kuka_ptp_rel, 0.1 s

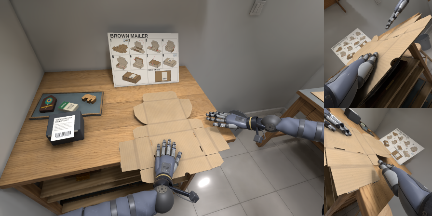R joints 70 76 -99 108 86 -13 -12, 508 -286 824, 20 16 -97, 75 61 25, 28, tips 55 104 74, 27 141 100, 4 153 102, -17 145 98, -39 120 89. L joints 41 40 -92 125 -19 -64 80, 415 31 778, 35 -17 -92, -84 39 -39, 31, tips 55 -104 74, 27 -145 95, 5 -154 98, -18 -146 95, -40 -123 85. Torso joints 658. Base. Camera 146 212 1437, 66 -28 -70, -29 -95 11

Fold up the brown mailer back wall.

R: PTP_REL {A1 -1.86, A2 -1.05, A3 2.83, A4 -2.57, A5 8.04, A6 -2.20, A7 -9.05}
R: GRIP(28.3)
L: PTP_REL {A1 -0.01, A2 0.04, A3 0.00, A4 0.00, A5 -0.03, A6 0.05, A7 0.04}
L: GRIP(28.5)
